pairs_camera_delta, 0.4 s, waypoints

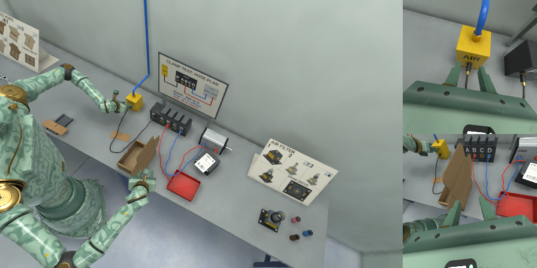R -268 190 988, -9 -32 94, 99 9 12, 42. L -498 -195 1355, 20 -20 96, 89 45 -9, 39. Base. Camera 2064, 17 -54 -83

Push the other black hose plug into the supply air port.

R: position x=+0 y=+0 z=+0 | L: position x=+10 y=-45 z=-81 rotation rx=+1.5 ry=+2.2 rz=-0.3 grip=+34 | base forward=+0 left=+0 turn_left=+0.0
